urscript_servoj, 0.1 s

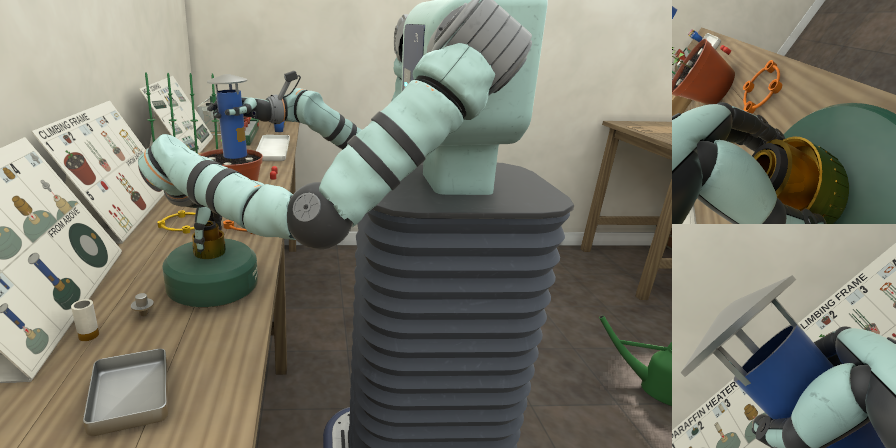R joints 0 15 -9 131 35 -43 95, 451 -131 314, 49 87 -4, 87 -49 0, 22, tips 13 21 103, 17 65 107, 3 46 104. L joints 41 18 -30 77 99 -100 -32, 459 49 102, 0 1 -100, 16 99 1, 52, tips 11 -6 104, 18 -71 105, 3 -70 105. Torso joints 342. Base. Camera 246 894 495, -4 -92 -39, -100 3 2
servoj([0.0026, 0.2660, -0.1532, 2.2826, 0.6054, -0.7486, 1.6583]) # right
rq_move(187) # right
set_thumb([0.013, 0.021, 0.103]) # right
set_index([0.017, 0.065, 0.107]) # right
set_middle([0.003, 0.046, 0.104]) # right
servoj([0.7095, 0.3187, -0.5222, 1.3391, 1.7215, -1.7528, -0.5586]) # left
rq_move(90) # left
set_thumb([0.011, -0.006, 0.104]) # left
set_index([0.018, -0.071, 0.105]) # left
set_middle([0.003, -0.070, 0.105]) # left
set_torso([0.342])
set_base([0.000, 0.000, 0.0000])

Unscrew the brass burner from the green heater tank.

servoj([0.0043, 0.2640, -0.1523, 2.2866, 0.6042, -0.7568, 1.6618]) # right
rq_move(234) # right
set_thumb([0.014, 0.042, 0.097]) # right
set_index([0.017, 0.062, 0.107]) # right
set_middle([0.004, 0.030, 0.096]) # right
servoj([0.5613, 0.3245, -0.4899, 1.5766, 1.3620, -1.5616, -0.1363]) # left
rq_move(137) # left
set_thumb([0.016, -0.037, 0.098]) # left
set_index([0.017, -0.052, 0.103]) # left
set_middle([0.004, -0.058, 0.103]) # left
set_base([0.000, 0.000, 0.0001])
